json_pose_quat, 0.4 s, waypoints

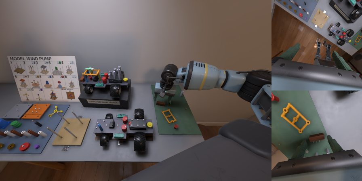R 503 -319 53, 0 0 -100, 55 84 0, 70. L 367 225 464, 0 0 -100, 0 -100 0, 110. Base. Head -20 45. Camera 190 -28 535, 67 -24 -71, -34 -94 0
{"right": {"position": [0.503, -0.319, 0.053], "rotation": [0.001, -0.285, -0.959, 0.000], "gripper": 0.070}, "left": {"position": [0.367, 0.225, 0.464], "rotation": [0.000, -1.000, 0.000, 0.000], "gripper": 0.110}, "base": [0.000, 0.000, 0.000], "head": [-0.348, 0.785]}

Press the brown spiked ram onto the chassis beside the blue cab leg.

{"right": {"position": [0.503, -0.318, 0.025], "rotation": [-0.003, -0.285, -0.958, 0.001]}}
